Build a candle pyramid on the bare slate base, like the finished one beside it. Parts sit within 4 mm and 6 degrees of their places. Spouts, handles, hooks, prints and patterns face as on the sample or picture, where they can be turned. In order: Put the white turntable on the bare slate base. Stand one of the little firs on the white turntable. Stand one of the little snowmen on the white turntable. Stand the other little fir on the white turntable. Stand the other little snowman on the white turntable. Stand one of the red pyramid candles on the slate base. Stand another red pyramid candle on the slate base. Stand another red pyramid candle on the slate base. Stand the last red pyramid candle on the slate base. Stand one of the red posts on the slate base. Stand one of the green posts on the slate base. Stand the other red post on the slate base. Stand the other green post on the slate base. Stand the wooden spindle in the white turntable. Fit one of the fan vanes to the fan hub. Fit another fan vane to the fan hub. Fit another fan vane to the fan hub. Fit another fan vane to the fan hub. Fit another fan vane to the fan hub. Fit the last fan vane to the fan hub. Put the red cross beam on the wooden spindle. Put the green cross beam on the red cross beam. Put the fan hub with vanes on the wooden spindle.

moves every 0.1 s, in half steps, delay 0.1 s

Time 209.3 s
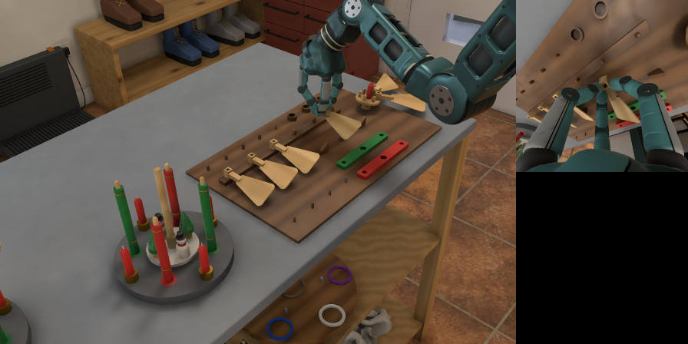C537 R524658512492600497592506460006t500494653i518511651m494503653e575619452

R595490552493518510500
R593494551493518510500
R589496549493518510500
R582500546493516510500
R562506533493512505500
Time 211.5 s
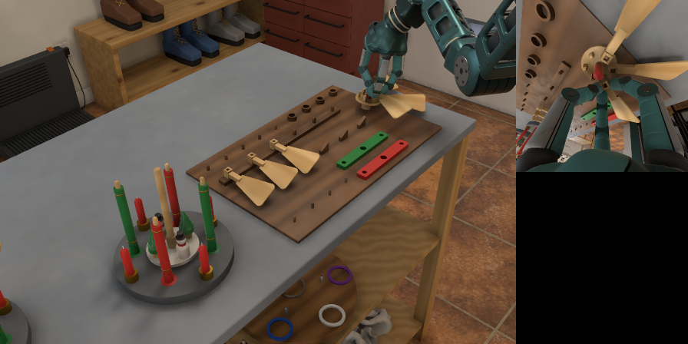C537 R555660530482597485582506443006t500494653i518511651m494503653e589615464

R495510497506500489500
R492512498508500489500t500522486i478487487m525485480
R490512497508500489500t500525483i474485483m529483475
R493512496507500486500t500528481i471483480m532482471
R493514496507500486500
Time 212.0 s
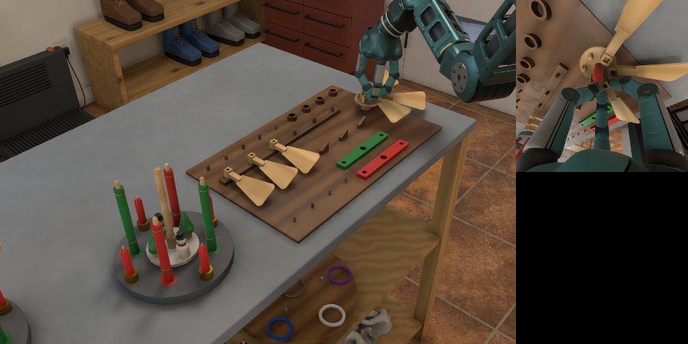C537 R554662529489599489583503444005t500494653i518511651m494503653e587617462

R496514498506500489500
R498516499t500527481
R500514500501498498500
R501508503500492500500
R504502505500482500500
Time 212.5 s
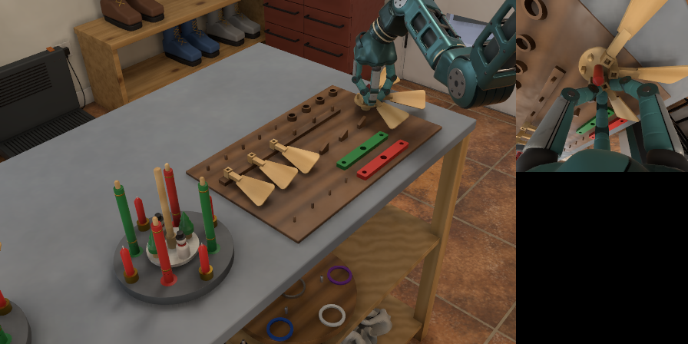C537 R553664529498600494583499444005t500495653i518510651m495503653e585618459

R509502505500474500500
R511504506499468502500
R511504506499464502500
R510504507498462499500
R510502507498462499500m529484474
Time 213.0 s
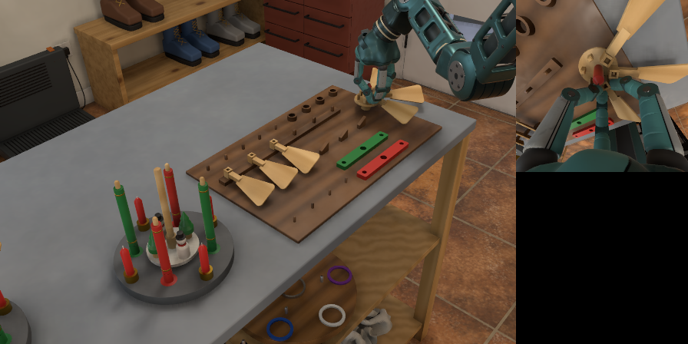C537 R555664529498600494593499462003t500496652i518511651m497502651e586616463

R507504508500462500500
R507504508500460500500
R507502508500460500500
R507502508500462500500
R504502509498462499500
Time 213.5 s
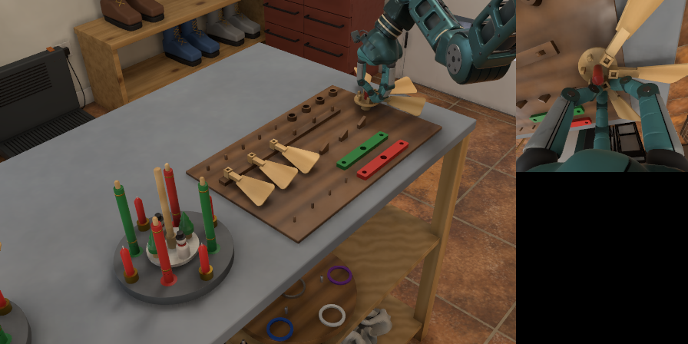C537 R558664531502600494600499501003t500495652i518511651m497502651e586611470

R504502509498462499500
R504502509499462502500
R503502508499464502500
R503502508500468500500
R501502507500476500500
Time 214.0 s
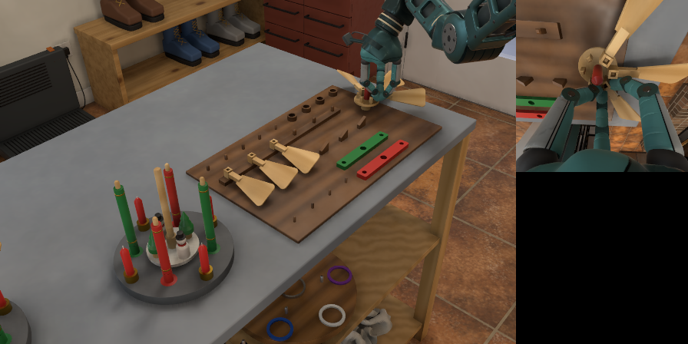C537 R559664533503600495594499534002t500496652i518511651m497502651e585604478

hold
R499502502498502499500
R498504499498506499500
R498508499
R498512499
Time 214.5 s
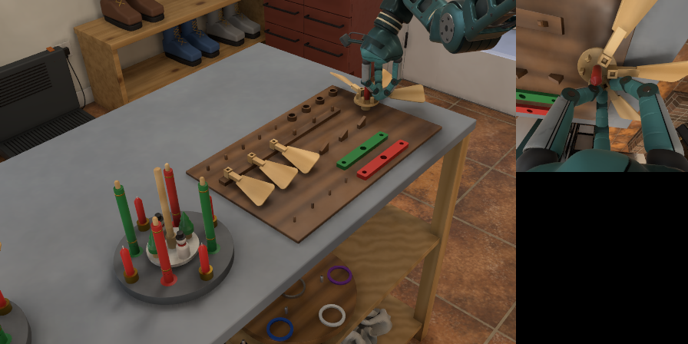C537 R559664534504600494590499543002t500495652i518511651m497501651e585602480

hold
R498510499498502499500
hold
R497506501
R497502501500500500500
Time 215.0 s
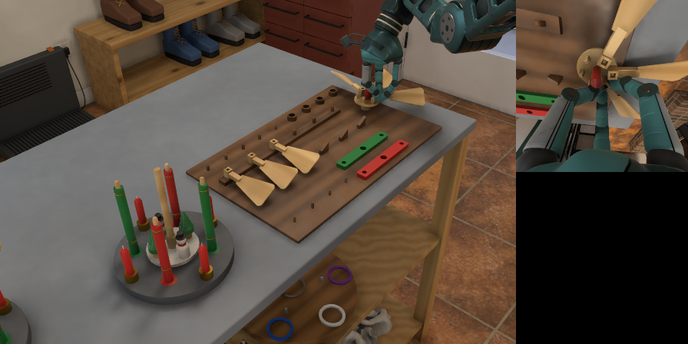C537 R560665534504600494591499542003t500495652i518511651m497502651e585602480

R497498501
R497498501
Rt500525483i472484482m527484476
hold
Rt500526482i471483481m528484474
